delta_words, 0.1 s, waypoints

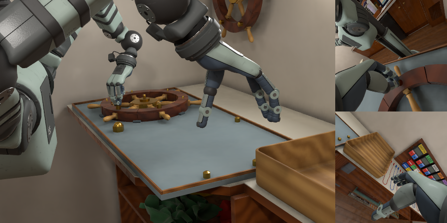R 84 198 658, 0 100 1, 98 0 20, 81, tips 13 -10 103, 18 89 104, 3 90 105, -11 90 102. L -182 368 1458, 1 100 2, 46 -2 89, 0, tips 12 -32 104, 20 -40 105, 5 -42 103, -8 -34 53. Base. Camera 438, -2 27 96, 100 7 0

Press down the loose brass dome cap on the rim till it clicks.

R up 1 away 1 tipaway 0 L down 11 near 2 tipnear 1 tipleft 1t501491497i499503499m501499501r500499498 B500500500
